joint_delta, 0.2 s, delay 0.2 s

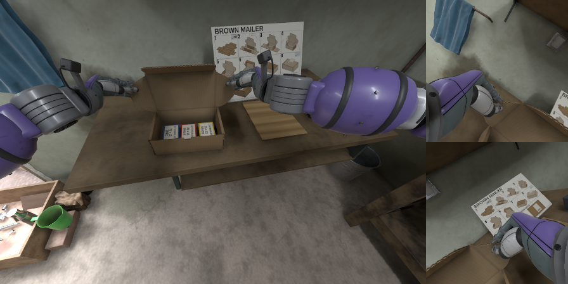R joints 110 60 -88 117 14 -51 153, 637 -162 1005, 62 66 -43, 73 -68 1, 0, tips 14 40 124, 22 52 125, 4 56 126, -12 62 121. L joints 98 55 -71 109 23 -43 134, 658 135 1005, 52 -74 -43, -82 -57 0, 0, tips 14 -39 124, 21 -51 126, 4 -55 125, -13 -59 121. Torso joints 369. Base. Camera 182 -15 1247, 66 -13 -74, -19 -98 0

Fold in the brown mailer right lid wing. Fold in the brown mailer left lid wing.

R389398567560339228629501t503508498i499494497m500495498r500499500 L401421548590261271692500t502490496i499507497m500503498r500501500 B500500500
